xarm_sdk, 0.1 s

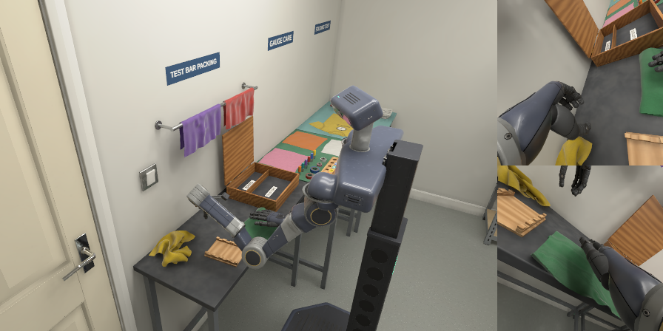R 372 3 802, 40 -1 -92, 92 -3 40, 30, tips 56 104 74, 27 144 97, 4 153 102, -18 145 98, -40 123 85. L 595 159 931, 9 -15 -98, -57 81 -18, 40, tips 15 -20 124, 21 -74 125, 4 -74 125, -13 -75 121, -28 -77 110. Base. Camera -173 1129 1831, 44 -76 -48, -86 -50 1
right.set_servo_cartesian([372.5, 3.3, 801.8, 156.4, 0.0, 88.1])
right.set_gripper_position(263)
right.move_thumb(55.9, 104.0, 74.1)
right.move_index(26.8, 144.0, 96.7)
right.move_middle(4.5, 153.5, 102.0)
right.move_ring(-18.0, 144.6, 98.0)
right.move_little(-39.8, 122.5, 84.8)
left.set_servo_cartesian([594.6, 158.9, 931.1, -169.8, -0.6, -145.1])
left.set_gripper_position(352)
left.move_thumb(15.0, -19.6, 124.3)
left.move_index(21.2, -74.3, 125.3)
left.move_middle(4.2, -74.4, 125.1)
left.move_ring(-12.8, -75.5, 121.4)
left.move_little(-27.8, -77.0, 109.6)
base.move(0.0, 0.0, 0.0)

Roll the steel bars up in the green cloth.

right.set_servo_cartesian([375.4, 3.7, 787.3, 156.1, 0.0, 88.0])
right.set_gripper_position(265)
right.move_thumb(55.8, 104.1, 74.0)
right.move_index(26.9, 143.9, 96.7)
right.move_middle(4.3, 152.6, 102.3)
right.move_ring(-18.1, 144.7, 97.8)
right.move_little(-39.9, 122.5, 84.8)
left.set_gripper_position(356)
left.move_thumb(15.1, -19.4, 124.4)
left.move_index(21.2, -74.4, 125.3)
left.move_middle(4.1, -75.0, 125.0)
left.move_ring(-12.8, -76.2, 121.4)
left.move_little(-27.8, -76.8, 109.6)
base.move(0.1, 0.0, 0.0)
